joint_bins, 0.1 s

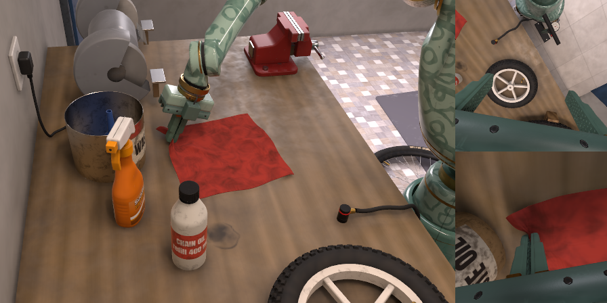R joints 35 84 -54 87 83 -56 -25, 423 -619 19, 29 -23 -93, -74 57 -37, 2. L joints 137 8 -96 79 -92 121 -150, 411 -4 432, 0 0 -100, 0 100 0, 110. Torso joints 341. Camera 1119 -65 723, -66 -38 -64, -54 84 5

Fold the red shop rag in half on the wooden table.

122 137 125 148 98 134 157 7 128 128 128 129 128 128 128 255 128
